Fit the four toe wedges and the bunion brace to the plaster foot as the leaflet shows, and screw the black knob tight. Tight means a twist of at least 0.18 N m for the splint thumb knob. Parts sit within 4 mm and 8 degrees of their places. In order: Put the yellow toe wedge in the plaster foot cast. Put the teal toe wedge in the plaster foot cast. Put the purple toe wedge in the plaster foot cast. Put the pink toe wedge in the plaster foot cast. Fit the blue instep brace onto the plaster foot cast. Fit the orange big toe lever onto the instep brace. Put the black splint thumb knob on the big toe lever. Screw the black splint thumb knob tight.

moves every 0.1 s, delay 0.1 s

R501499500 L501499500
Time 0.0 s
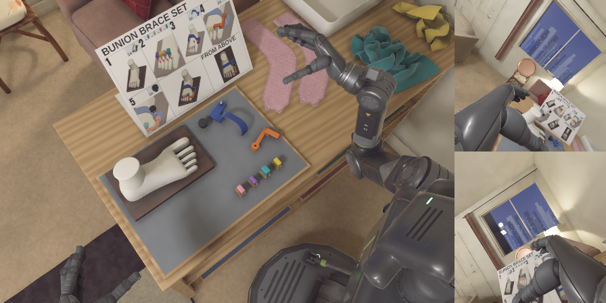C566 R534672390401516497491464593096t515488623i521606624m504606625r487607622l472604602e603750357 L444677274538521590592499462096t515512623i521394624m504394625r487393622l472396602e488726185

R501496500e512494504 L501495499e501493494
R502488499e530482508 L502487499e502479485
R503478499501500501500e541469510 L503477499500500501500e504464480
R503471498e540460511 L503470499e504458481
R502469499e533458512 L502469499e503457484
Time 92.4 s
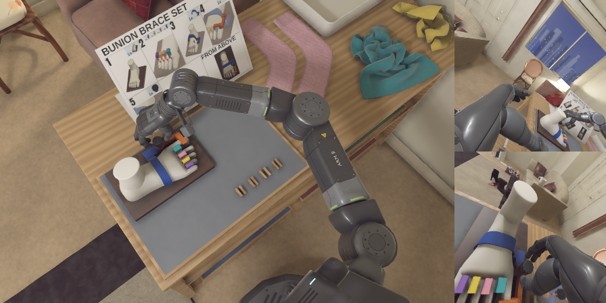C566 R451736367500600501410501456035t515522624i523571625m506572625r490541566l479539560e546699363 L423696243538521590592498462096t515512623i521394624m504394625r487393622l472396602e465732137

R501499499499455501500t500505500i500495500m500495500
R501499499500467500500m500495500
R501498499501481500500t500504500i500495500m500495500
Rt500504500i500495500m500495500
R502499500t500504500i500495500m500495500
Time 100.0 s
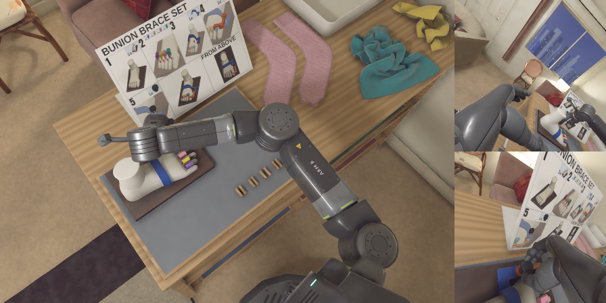C566 R450736367499600500522500598020t514529624i524563625m506563625r490543556l478542551e523692349 L423696243538521590592498462096t515512623i521394624m504394625r487393622l472396602e465732137

R502500499500528499500t502512497i499494499m500494498
Rt500501500i500499500m500499500
R502500500499502499500t500499500i500501500m500501500
R502500500499497499500t500499500i500502500m500502500
R502499500500492500500t500499500i500503500m500502500
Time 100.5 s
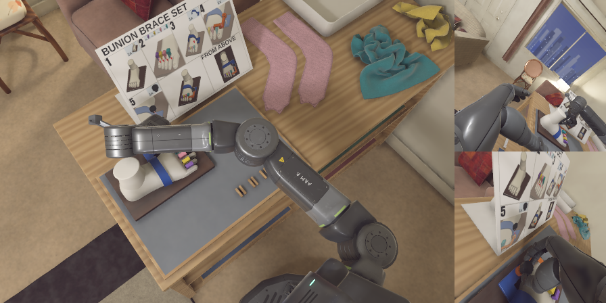C566 R451736367500600500551500586023t514526624i524564625m506564626r490543556l478542551e517691343 L423695243538521590592498462096t515512623i521394624m504394625r487393622l472396602e465732137

R502498499500485500500t500498500i500503500m500503500
R502498500500473500500t501494500i500506500m500508500r500499502l500499501
R501498500499458500500r500498506l501498505e533493526
R502499501499448500500t501497500i500504500m500504500r500498504l500498504
R502499500500443500500r500497504l501498506
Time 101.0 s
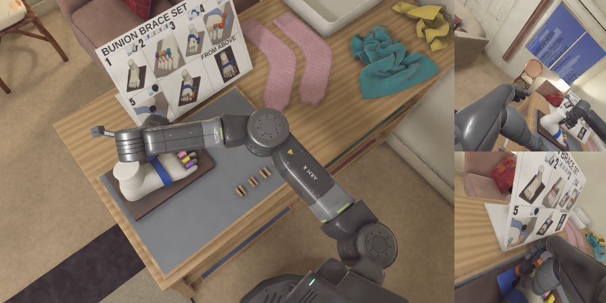C566 R450736367500600500511500599036t514521624i524570626m507572626r490542559l478540553e529688353 L423695243538521590592498462096t515512623i521394624m504394625r487393622l472396602e465732137

R502500500500442500500t500501500r500498504
R501499500500442500500l501499504e545507523
R501499500499443500500
R501499500499443501500r500500502
R501499500499445501500e525511510
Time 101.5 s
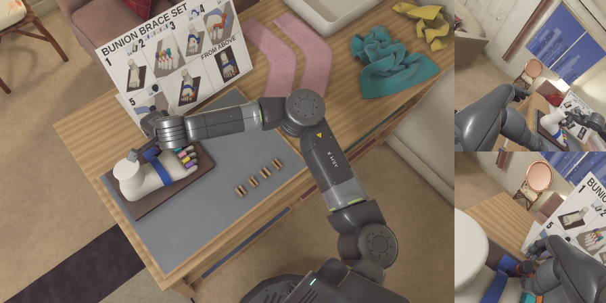C566 R451736366501600500425501566035t515522624i524571626m506572626r490539564l479539559e549692364 L423695243538521590592498462096t515512623i521394624m504394625r487393622l472396602e465732137

R501498502500449501500r500501501
R500498501500451501500r500501501
R500499501499451501500
R500499501499450501500
R501499501500449500500
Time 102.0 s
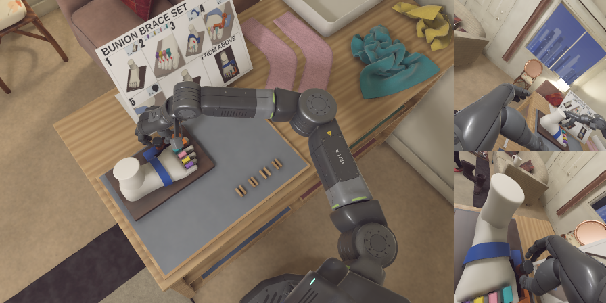C566 R451736367500600500401500488035t515522624i524571626m506572626r490540566l479539559e550698365 L423695243538521590592498462096t515512623i521394624m504394625r487393622l472396602e465732137

R501499500500445500500t500501500i500499500m500498500
R501499499500449501500t500505500i500494500m500494500
R501499498500460501500
R501499499500475500500t500505500i500494500m500494500
Rt500505500i500494500m500494500
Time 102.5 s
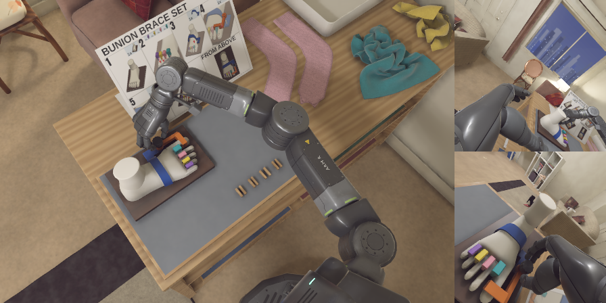C566 R451736367499600500436500423026t515526624i524566626m506567626r490540566l479539559e532700356 L423696243538521590592498462096t515512623i521394624m504394625r487393622l472396602e465732137

Rt500505500i500494500m500494500
R502499500501499500500t500502499i500498499m500498499
Rt501511497i499496498m500496497r500500499l500501499
Rt502519494i498493497m499492496r500500497l500500497
R501499499500503500500t502523493i498490497m499490496l501500497
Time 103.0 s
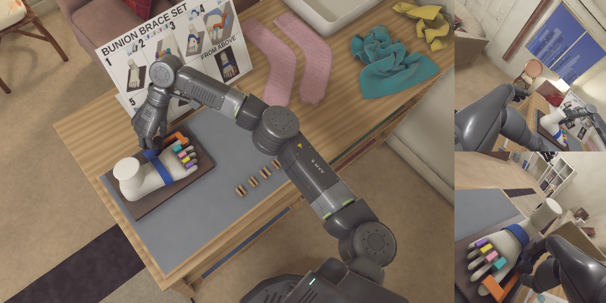C566 R451736367500600500442500419021t515527624i524564625m507564625r490540565l479539559e530699355 L423695243538521590592498462096t515512623i521394624m504394625r487393622l472396602e465732137

R501499499500511500500t502521493r500500497l501500497
R502500500500522500500i498489497m500489496r500500497l501501498
R502500501500537500500l500500498
R502500501500549500500r500500497l500500498
R502500500500552501500
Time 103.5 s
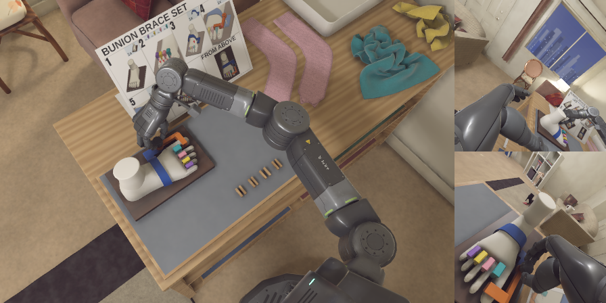C566 R451736367501600501417501444020t515529624i523563625m506563625r490540561l479539555e544701362 L423695243538521590592498462096t515512623i521394624m504394625r487393622l472396602e465732137

R501500499500552501500r500501497l500501498e532490511
R501500499500549501500
R501500499499549500500
R501501499499550500500i499490497m499490496r500501498l500501499e497497499
R500500500500554500500
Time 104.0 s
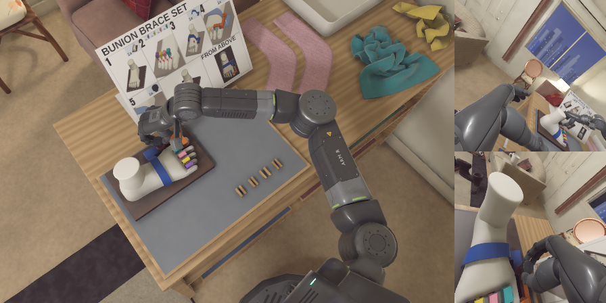C566 R451736367500600500403500523020t515528624i523563625m506563625r490541558l479540552e553697365 L423695243538521590592498462096t515512623i521394624m504394625r487393622l472396602e465732137

R500500500500558500500
R500500500500560500500r499501499l500501499
R500500500500560500500e456491480
R501500500500560499500e452489475
R501500500500560499500
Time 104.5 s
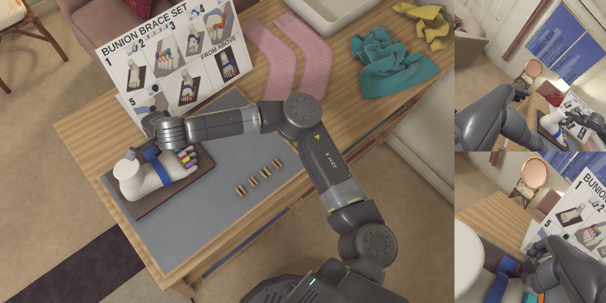C566 R451736367499600500461500592020t514528624i524563625m506563625r490542556l478542551e537694358 L423695243538521590592498462096t515512623i521394624m504394625r487393622l472396602e465732137

R501500499500560499500
R501500499500556499500e450495462
R502500499500546499500e460491465
R502499499500532499500t502514496i499493498m500493497r500501500
Rt500503499i500498499m500498499r500501500
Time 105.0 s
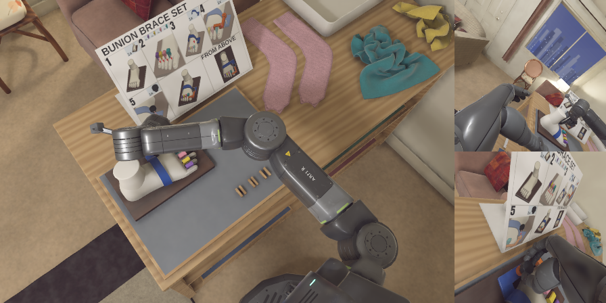C566 R450736367499600501545500589020t514529624i524563625m506563625r490542556l478542551e518691344 L423696243538521590592498462096t515512623i521394624m504394625r487393622l472396602e465732137

R502499499499503500500t500499500i500501500m500501500r500499500
R502499500499497500500t500499500i500502500m500501500r500499500
R502499500500494500500t500499500i500502500m500502500
R501499500500486500500t500498500i500503500m500503500
R501498500500475500500t500494500i500507500m500508500r500499502l500499501e520495517
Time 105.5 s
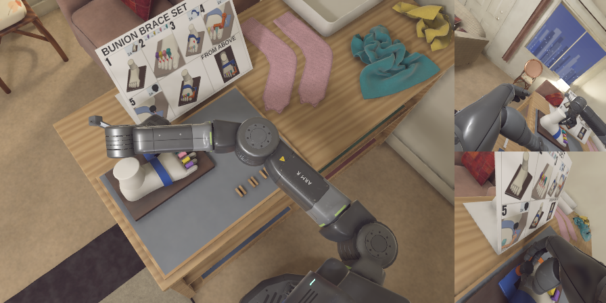C566 R451736366500600500548500588024t514526624i524565625m506565625r490542556l478542551e519691345 L423695243538521590592498462096t515512623i521394624m504394625r487393622l472396602e465732137

R502498501500461500500t501495500m500506500r500499504l501497503
R502499501500450500500t501497500i499504500l500499504e541494530
R502499500499444500500r500499506l500499503
R501499500499442500500m501500500l500501504
R501499500499442500500r500500504l501499504e545506524
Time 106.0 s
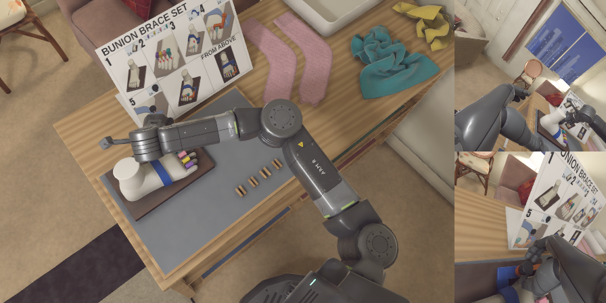C566 R451736366501600500477500597035t515521624i524571625m506572625r490540562l478540555e537689358 L423695243538521590592498462096t515512623i521394624m504394625r487393622l472396602e465732137

R501500500500442501500r500501503l501499504
R501498500499443501500r500500502
R502499500499444501500r500500502
R501498501499448501500e517512507
R501499501500451501500
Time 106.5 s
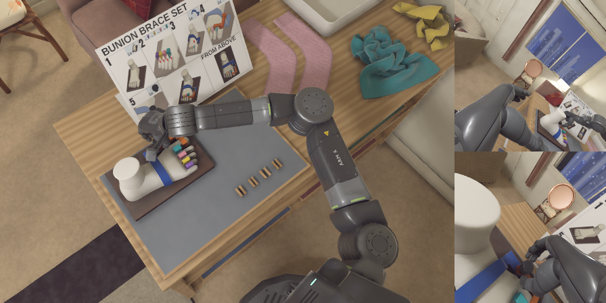C566 R451736366501600500408501539035t515521624i523571625m507572625r490540566l479539559e553694365 L423695243538521590592498462096t515512623i521394624m504394625r487393622l472396602e465732137

R500498501499451501500
R500498501499451501500
R500498500499449501500
R500499500500447500500
R501499499500449500500t500504500i500496500m500495500
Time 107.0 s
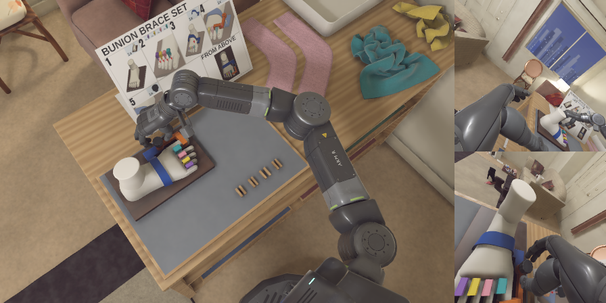C566 R451736367500600500409500459035t515521624i523571625m507572625r490540566l479539559e544700362 L423695243538521590592498462096t515512623i521394624m504394625r487393622l472396602e464732137

R501500498500458501500i500495500
R501499499500471501500t500504500i500495500m500495500
R501499500500485500500t500503500i500495500m500494500
R502498500t500503500i500495500m500495500
Rt500503500i500495500m500494500
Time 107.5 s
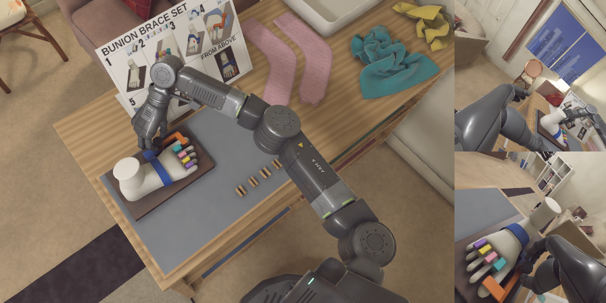C566 R450736367500600499441499419025t515526624i524565626m507565626r490540566l479539559e530699355 L423695243538521590592498462096t515512623i521394624m504394625r487393622l472396602e464732137

Rt500502499i500499499m500498499
Rt501510498i499496499m499496498r500500498l500500499
R501499500501501500500t502519495i499493497m499493496r500500497l501500497
R501500500501508500500t502522494i499490497m499491496
R501500499500518500500i499489497m500490496r500500497
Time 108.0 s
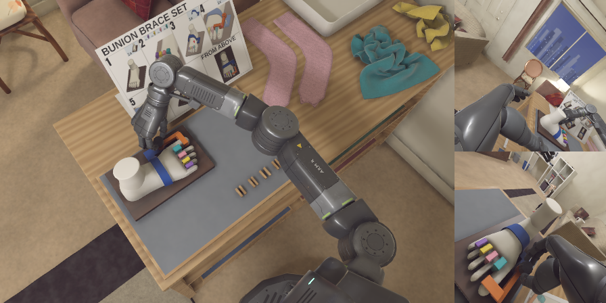C566 R451736367500600500441500419021t515527624i524564625m506562625r490540564l479539558e531700356 L423696243538521590592498462096t515512623i521394624m504394625r487393622l472396602e464732137

R502501500500533500500m500490496r500500497l501500497
R502501500500546500500i498489497
R502501500500552501500r500500497e545498519
R501501500500551501500r500500497l500500498
R501501499500550501500
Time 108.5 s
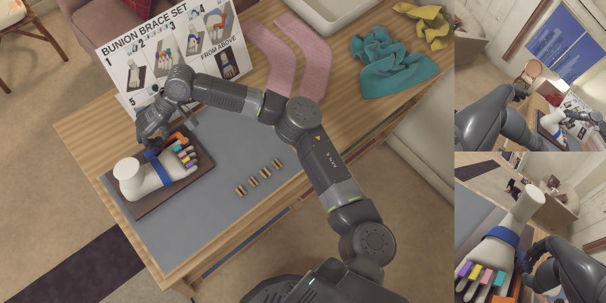C566 R451736367501600501404501470020t514528624i524563625m506562625r490540560l480539554e550700364 L423695243538521590592498462096t515512623i521394624m504394625r487393622l472396602e465732137

R501501499500549501500
R501501499500550500500t504521494r500501498l500501499
R500501500500553500500e488496496
R500501500500556500500
R500501500500559500500
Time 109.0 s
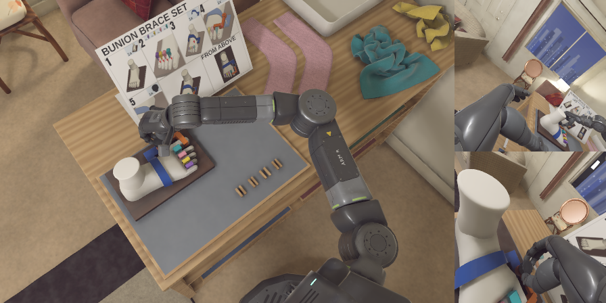C566 R451736367500600500414500551020t514528624i524563625m506562625r490541557l479540552e550697364 L423695243538521590592498462096t515512623i521394624m504394625r487393622l472396602e465732137

R500501500501560500500t505521493r499501499l500501499
R500501500501560499500e453489477
R501501500501561499500
R501500500500560499500r500502499l500501499e448493467
R501501499500559499500e449496462
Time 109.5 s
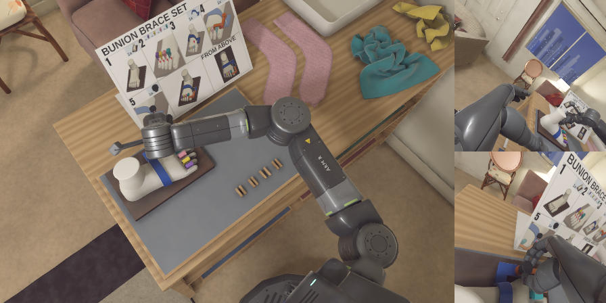C566 R451736367499600500494500600020t514528624i524563625m506562625r490541556l478541551e529693354 L423696243538521590592498462096t515512623i521394624m504394625r487393622l472396602e464732137

R502501499500548499500e458493465
R502500499500536499500t504517495i498491497m500493497
R502500500500520499500t501506499i499496499m500497499
R502499500500507499500t500499500i500501500m500501500r500499500
R502499500500499499500t500499500i500501500m500501500e499497498
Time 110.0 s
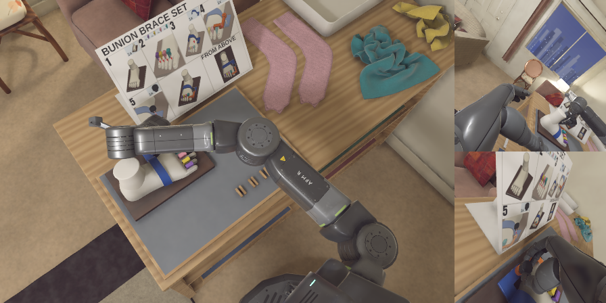C566 R450736367499600501552500586021t514527624i524563625m506562625r490543556l478542550e517692343 L423696243538521590592498462096t515512623i521394624m504394625r487393622l472396602e465732137

R502500500499496499500t500499500i500502500m500502500e501496500
R502499500499489500500t500498500i500502500m500502500
R502498500499479500500t500495500i500506500m500507500r500500501l500499501
R502498501500465500500t501494500i500506500m500508500r500498503
R502499500500452500500t501497500r500499506l500499504
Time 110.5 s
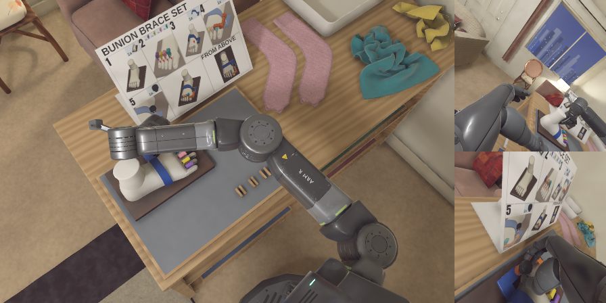C566 R451736366500600500534500594030t514523624i524568626m506567625r490542556l478541551e523690349 L423696243538521590592498462096t515512623i521394624m504394625r487393622l472396602e465732137

R502499500500445500500t501500500m500503500r500499504l501497505e545497531
R502499500500443500500i499501500r500500503l501498506
R501498500499443500500r500501504l500500503
R501499500499442500500l500501503e543508521
R501499500499442501500l501500502
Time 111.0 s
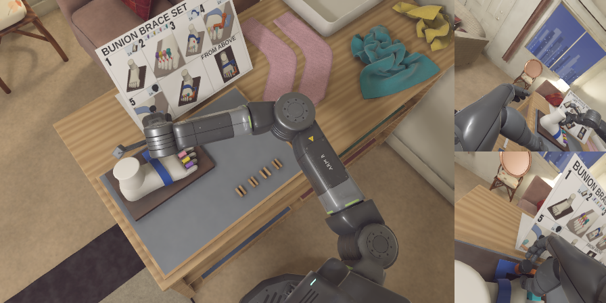C566 R451736366501600500447500585035t515522624i523572626m506572625r490541563l478539557e544691362 L423695243538521590592498462096t515512623i521394624m504394625r487393622l472396602e465732137

R501499501499444501500r500500502l501500502
R501499501499447501500r500499501
R501498501499450501500l500500501
R500499501499452501500r500499501e499511500
R500499501500451501500
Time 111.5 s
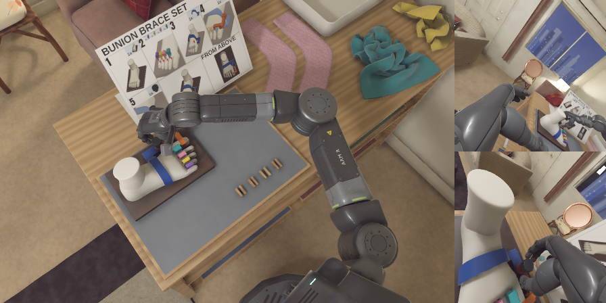C566 R451736366501600500401501512035t515522624i523572626m506572625r490541565l479539560e553696365 L423695243538521590592498462096t515512623i521394624m504394625r487393622l472396602e465732137

R500498500500450501500
R501499500500447500500e462517486
R501499500500447500500t500503500i500496500m500497500
R501500499499454500500t500504500i500494500m500495500
R501499499500467501500t500504500
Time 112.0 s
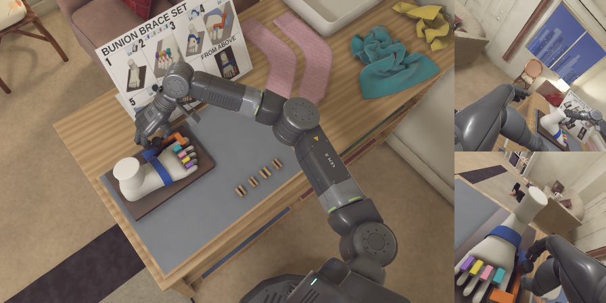C566 R451736367500600500425500434033t515523624i523570626m506571625r490540566l479539560e536701358 L423696243538521590592498462096t515512623i521394624m504394625r487393622l472396602e465732137

R501498499500482500500t500503500i500494500m500495500
Rt500503500i500494500m500495500
Rt500503500i500494500m500495500
Rt500499500i500498499m500498500
Rt501508498i500496498m500497498r500500499l500500499
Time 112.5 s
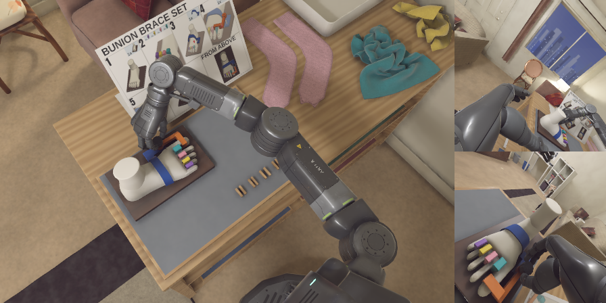C566 R451736367500600500441500419023t515526624i524563626m506564626r490540566l479539560e529700354 L423695243538521590592498462096t515512623i521394624m504394625r487393622l472396602e465732137

Rt501516496i499493497m499494497r500500497l500500497
R502500500500506500500t502522493i498490497m499491496l501500497
R502500499500516501500i498490497r500500497
R502501500500530500500t502520494i498489497r500500497l501501497e538506522
R502501500500544500500
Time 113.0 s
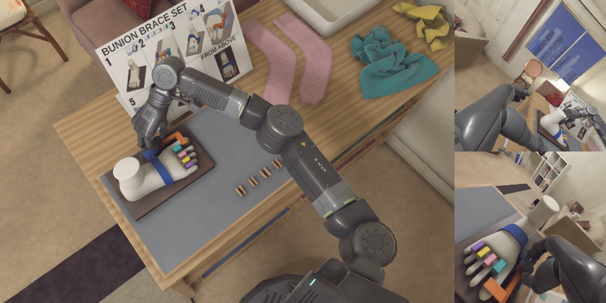C566 R451736366500600500427500432020t514528624i524562625m506564625r490540562l479539556e537701359 L423695243538521590592498462096t515512623i521394624m504394625r487393622l472396602e465732137

R502501500500551500500m500490496r500500497
R501501500500552501500r500500497l500500498
R501501500500550501500
R501501500500549500500t504520494r500501497l500500498e513486503
R501501500500549500500e502491500
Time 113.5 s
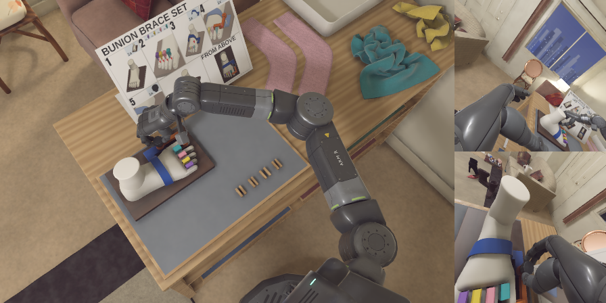C566 R451736366500600500400500508020t514528624i524562625m506564625r491540558l479540553e553698365 L423695243538521590592498462096t515512623i521394624m504394625r487393622l472396602e465732137

R501501500501552500500
R501501500501556500500m500491497r499501499l500501499
R500501500501558500500
R500501500500560499500
R500501500500560499500t505520494r500501499l500501499e453491478
